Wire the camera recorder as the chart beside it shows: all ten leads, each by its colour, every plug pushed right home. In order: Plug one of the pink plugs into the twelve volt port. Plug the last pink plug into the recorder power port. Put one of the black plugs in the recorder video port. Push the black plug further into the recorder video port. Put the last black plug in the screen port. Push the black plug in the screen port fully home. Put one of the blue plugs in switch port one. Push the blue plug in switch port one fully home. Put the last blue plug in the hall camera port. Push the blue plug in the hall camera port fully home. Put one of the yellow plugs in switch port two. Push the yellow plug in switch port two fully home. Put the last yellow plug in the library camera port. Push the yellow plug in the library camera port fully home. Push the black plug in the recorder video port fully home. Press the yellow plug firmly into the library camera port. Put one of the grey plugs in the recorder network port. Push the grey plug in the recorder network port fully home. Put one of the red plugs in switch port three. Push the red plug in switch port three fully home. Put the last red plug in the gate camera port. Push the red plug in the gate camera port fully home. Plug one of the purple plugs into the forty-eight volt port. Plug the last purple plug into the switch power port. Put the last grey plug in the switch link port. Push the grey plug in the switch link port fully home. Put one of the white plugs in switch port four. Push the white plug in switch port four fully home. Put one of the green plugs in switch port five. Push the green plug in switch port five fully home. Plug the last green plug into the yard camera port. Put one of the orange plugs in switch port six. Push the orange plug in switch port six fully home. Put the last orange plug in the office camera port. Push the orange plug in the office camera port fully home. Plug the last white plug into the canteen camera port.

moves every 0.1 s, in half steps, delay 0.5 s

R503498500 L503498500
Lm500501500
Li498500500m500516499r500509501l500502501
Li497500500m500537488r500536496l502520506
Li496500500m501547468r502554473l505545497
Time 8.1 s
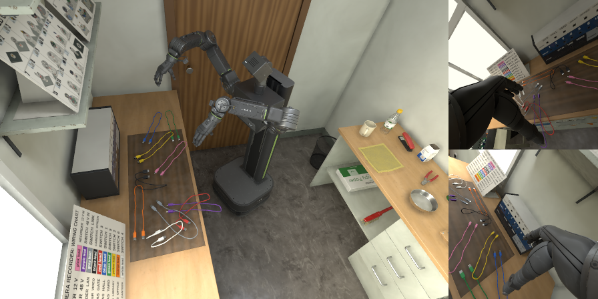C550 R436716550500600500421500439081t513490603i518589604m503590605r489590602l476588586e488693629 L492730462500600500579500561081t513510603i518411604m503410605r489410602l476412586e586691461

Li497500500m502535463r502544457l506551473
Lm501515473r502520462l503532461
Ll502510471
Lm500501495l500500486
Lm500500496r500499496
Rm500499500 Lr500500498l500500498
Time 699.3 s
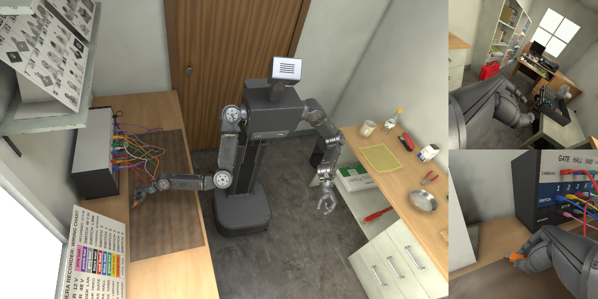C550 R410807416462574445416497553003t512528605i514549606m506538553r491535547l482534543e520764429 L638771394437537432424489564013t513479604i513443605m505464563r492466555l482467550e681764505

R513424614493540507500
R505432629493538510500
R500438637494536513500t504514496r500501500l500501500
R497442640492534515500
R493446642495532514500
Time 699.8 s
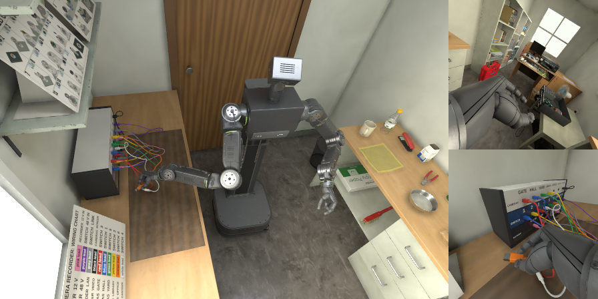C550 R416786429446572456436499577003t511528605i515549607m506538553r491535547l482534543e527745414 L638771394437537432424489564013t513479604i513443605m505464563r492466555l482467550e681764505

R489452641495530512500
R480462638498526509500
R470474635500522503500
R459486632501516499500
R449494632501512493500
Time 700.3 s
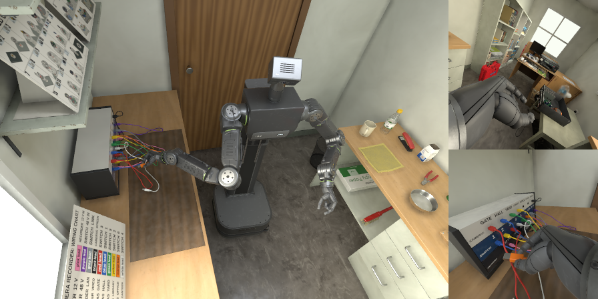C550 R417771456430565469460500592003t511528605i515549607m506538553r491536547l482535543e522741412 L638771394437537432424489564013t513479604i513443605m505464563r492466555l482467550e681764505

R445500630502510491500
R442500628502508489500
R438504617502508489500
R434506600502506489500
R427510575502502489500
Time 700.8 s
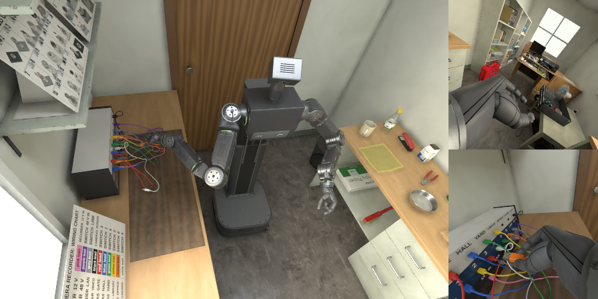C550 R413765481424562480474500597003t511528605i515549607m506538553r491536547l482535543e507746417 L638771394437537432424489564013t513479604i513443605m505464563r492466555l482467550e681763505

R422514554501500487500
R418518537499498489500e433482553
R416520524499496489500
R420518514t504514495
R425516505501498493500
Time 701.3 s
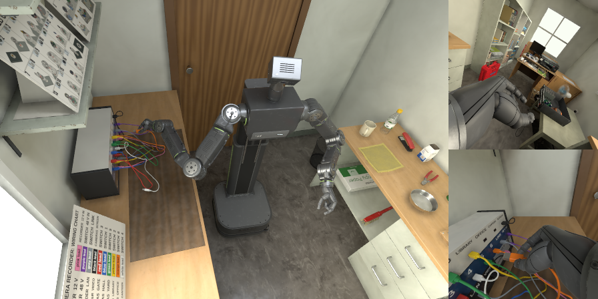C550 R399766507428568485480500598003t512528605i515549607m506538553r491536547l482535543e479749433 L638771394437537432424489564013t513479604i513443605m505464563r492466555l482467550e681763505

R435514495
R444512490
R458508489
R470506492
hold
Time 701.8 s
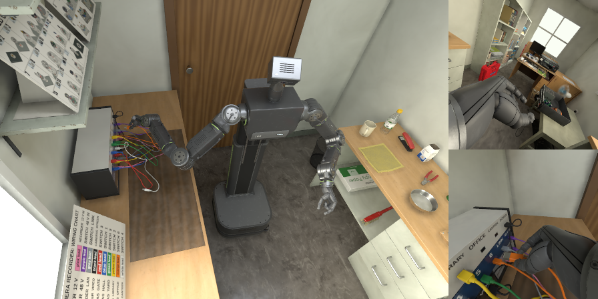C550 R383770513433573484478502598003t512528605i515549607m506538553r491536547l482535543e467744443 L638771394437537432424489564013t513479604i513443605m505464563r492466555l482467550e681764505

R493500499
hold
hold
hold
hold
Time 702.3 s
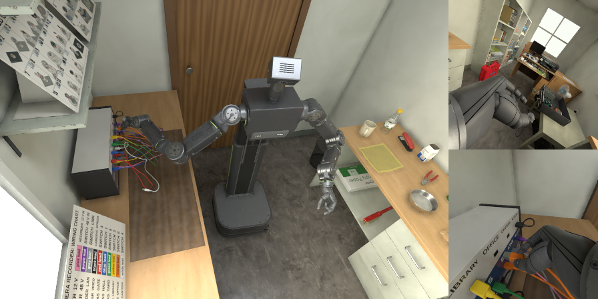C550 R374772511435574484478502598003t513528605i515549607m506538553r491536547l482535543e463742445 L638771394437537432424489564013t513479604i513443605m505464563r492466555l482467550e681764505

hold
R500498500501506490500
R499496499503514481500
R493496499505514483500
R489496498
R486496498
R486496498
R487496499
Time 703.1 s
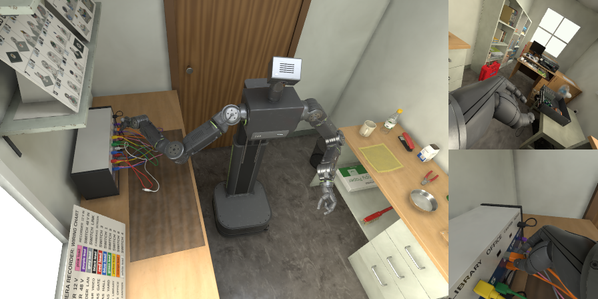C550 R373772511435574484479502598003t513528605i515549607m506538553r491536547l482535543e463741446 L638771394437537432424489564013t513479604i513443605m505464563r492466555l482467550e681764505

R490498499
R493498499
R494498500
hold
R496498502
